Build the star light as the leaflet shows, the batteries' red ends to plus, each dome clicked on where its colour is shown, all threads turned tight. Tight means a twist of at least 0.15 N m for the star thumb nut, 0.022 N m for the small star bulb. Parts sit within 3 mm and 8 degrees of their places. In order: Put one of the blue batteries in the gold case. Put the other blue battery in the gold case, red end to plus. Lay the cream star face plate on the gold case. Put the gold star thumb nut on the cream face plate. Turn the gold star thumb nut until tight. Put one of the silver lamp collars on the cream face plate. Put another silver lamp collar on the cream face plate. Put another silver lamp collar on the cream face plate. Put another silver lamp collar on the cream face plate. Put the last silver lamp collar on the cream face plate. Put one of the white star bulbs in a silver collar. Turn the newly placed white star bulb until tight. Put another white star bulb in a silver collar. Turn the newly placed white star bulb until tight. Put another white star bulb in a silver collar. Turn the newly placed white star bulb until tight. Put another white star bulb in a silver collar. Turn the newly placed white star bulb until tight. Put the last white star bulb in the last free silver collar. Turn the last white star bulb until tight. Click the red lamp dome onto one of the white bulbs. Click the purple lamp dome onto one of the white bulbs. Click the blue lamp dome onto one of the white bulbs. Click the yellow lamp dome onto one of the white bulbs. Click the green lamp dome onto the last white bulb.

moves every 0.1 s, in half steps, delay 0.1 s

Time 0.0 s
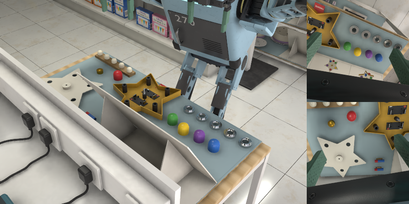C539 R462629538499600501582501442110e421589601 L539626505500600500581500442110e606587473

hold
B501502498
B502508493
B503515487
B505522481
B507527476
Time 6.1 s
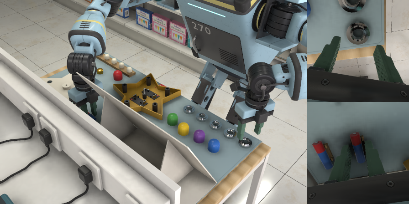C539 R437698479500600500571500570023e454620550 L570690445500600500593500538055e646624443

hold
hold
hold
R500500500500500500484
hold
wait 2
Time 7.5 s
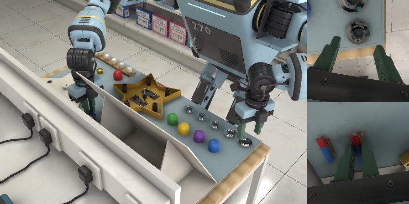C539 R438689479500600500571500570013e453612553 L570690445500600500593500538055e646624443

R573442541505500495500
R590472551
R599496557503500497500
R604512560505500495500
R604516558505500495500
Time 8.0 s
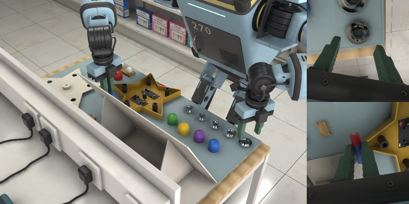C539 R456679490502600502571497570013e450599561 L570690445500600500593500538055e646624443

R595522554505500495500e508474506
R580530545e508486498
R552534529e503504493
R522532513501500498500e500512492
R505520503
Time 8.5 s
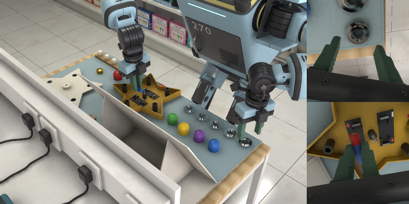C539 R479685502505600505571493570013e451595563 L570690445500600500593500538055e646624443

hold
hold
hold
R501514498
R501530496
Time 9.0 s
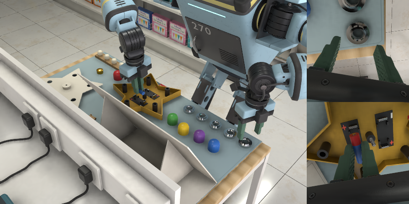C539 R479688502506600505571492570013e451596562 L570690445500600500593500538055e646624443

R501538498
R500534500
R502530501
R500522500
R500512500
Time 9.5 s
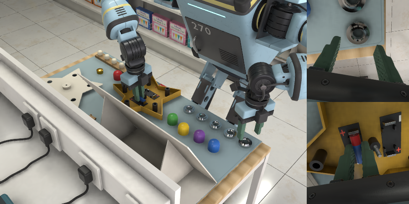C539 R480697502506600506571492570013e451601559 L570690445500600500593500538055e646624443

R500504500
hold
hold
R500504500500500500510
R500502500500502500504
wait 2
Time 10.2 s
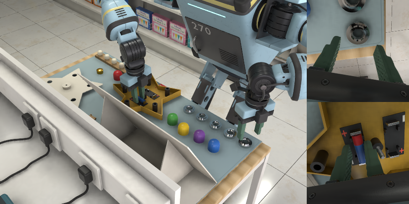C539 R479698502505600505571492570017e451601559 L570690445500600500593500538055e646624443

hold
hold
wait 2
R500484500
R495466497
R477442489499498502500
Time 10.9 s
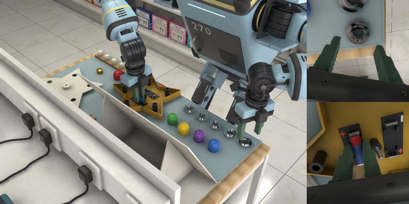C539 R479697502505600505571492570017e452601559 L570690445500600500593500538055e646624443

R454432478497498505500
R424452464495500505500
R399482454493500506503
R386502451492500508500
R387510448490500509505
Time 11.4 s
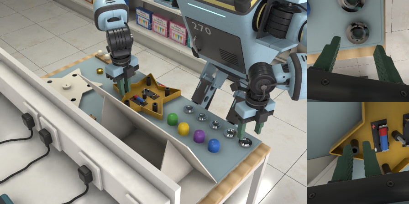C539 R464685495502600502571497570018e450598563 L570690445500600500593500538055e646624443

R392512441492498510500
R398512433492498510500
R412512430492500508500 L500500500
R427512433492500508500
R446510443
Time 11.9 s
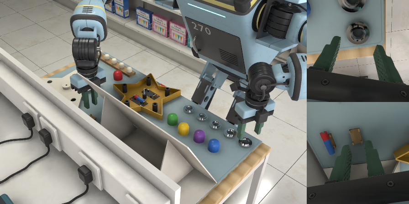C539 R434687477495600494570508571023e453614552 L570690445500600500593500538055e646624443

R464506459495500505500
R482504475
hold
hold
R499510496
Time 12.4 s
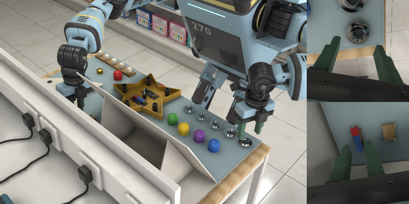C539 R427688470492599491570512570023e458620546 L570690445500600500593500538055e646624443

R496522493
R496534493
R495540495
R497536497
R499522496
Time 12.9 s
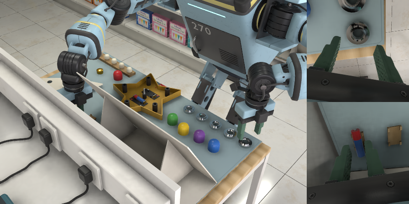C539 R427695469492599491570512570023e460626543 L570690445500600500593500538055e646624443

R500510498
hold
hold
hold
hold
R500502500500500500485
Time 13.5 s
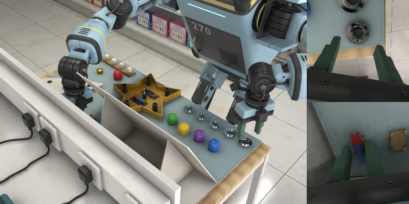C539 R426698468492599491570512570023e461628542 L570690445500600500593500538055e646624443

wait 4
R500500500500500500494
hold
hold
R503482503
R506466509500496502500
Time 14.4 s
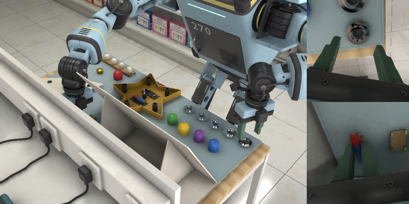C539 R426698468492599491570512570013e461628542 L570690445500600500593500538055e646624443

R512460526503474503500
R520466543505448503500
R522466550505436505500e456440557
R532472558507424504500e463440562
R543480570510412506500e462448568
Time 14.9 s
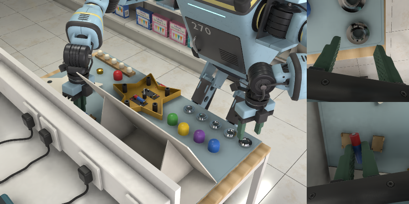C539 R431688478491599491537512592013e450611557 L570690445500600500593500538055e646624443

R554486576510402508500
R572482572510392508500
R588480562510386508500
R599482553510384508500
R603484546510382506500e499474521
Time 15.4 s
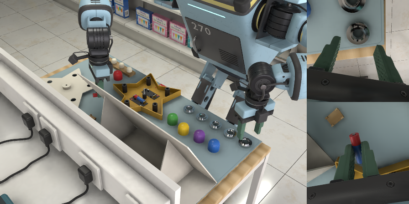C539 R447684494492599492453503588013e444603570 L570690445500600500593500538055e646625443

R603484544510384506500
R603484544510384508500
R603486544510384508500
R600496541508384506500e509492488
R591518536507388504500e511502477
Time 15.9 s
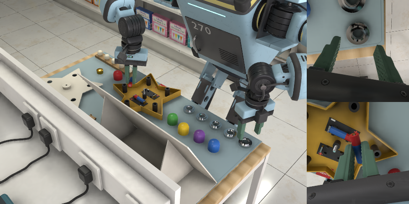C539 R475680506493600493400493498013e444598573 L570690445500600500593500538055e646624443

R568534527507406504500e506514474
R534536515505434503500e503520479
R509530504502462501500
R500516500502484500500
R500504500
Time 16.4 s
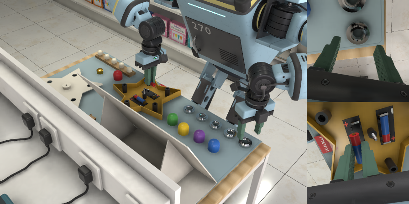C539 R489687512494600494429492430013e446601567 L570690445500600500593500538055e646624443

hold
hold
R497516497500502500500
R497530495500504500500
R499538494
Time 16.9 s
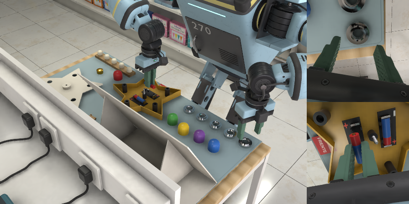C539 R489691512494600495429492430013e446603566 L570690445500600500593500538055e646624443

R499536496
R498532499498502500500
R498524499
R500512498500500500500
hold
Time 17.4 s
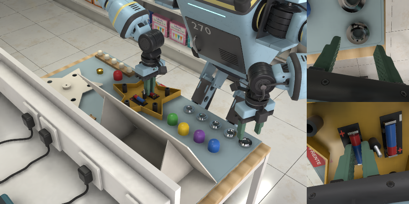C539 R489698511494600494428492431013e446607564 L570690445500600500593500538055e646624443

hold
R500504502500500498510
R500502502500500498504
hold
hold
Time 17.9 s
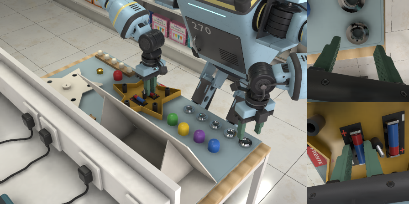C539 R489698511494600495428492431017e446608564 L570690445500600500593500538055e646624443

hold
hold
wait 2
R500484500
R500466502e502472510
R489438505
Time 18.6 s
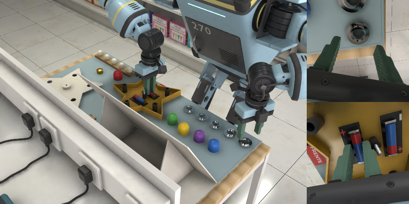C539 R489694511495600494428492431017e446605565 L570690445500600500593500538055e646624443

R471422509
R435440513502500500500
R402468512503500497508
R384494513
R380504513501500498513e477514561
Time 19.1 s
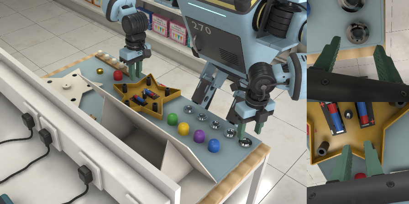C539 R473682514496600496428494431025e441600578 L570690445500600500593500538055e646624443

R380510513502500500500
R382508513502500500509
R380508513502500500500
R380510513502500500504
R382510513502500500500
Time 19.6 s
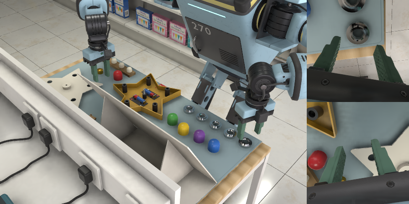C539 R437684519498600498428497431046e436607593 L570690445500600500593500538055e646624443

R381510511502500500500
R388508512502500500500e497518497
R398508511502500500500e499514488
R426506507
R454504505
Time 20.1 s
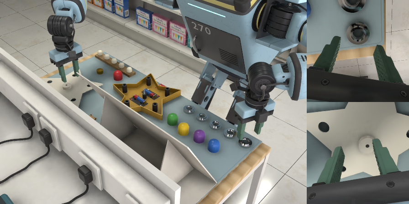C539 R411686522500600500428500431046e435612593 L570690445500600500593500538055e646624443

R480498501
R494500501
hold
R500500500502500500500
hold
R501500498500500500500
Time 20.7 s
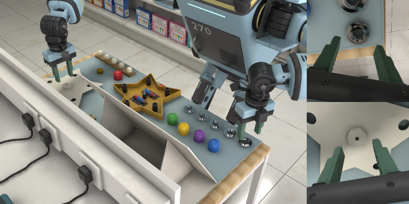C539 R407686522500600500428500431046e435613592 L570690445500600500593500538055e646624443

R502502500
R502512500
R504522499
R503536497
R501542498
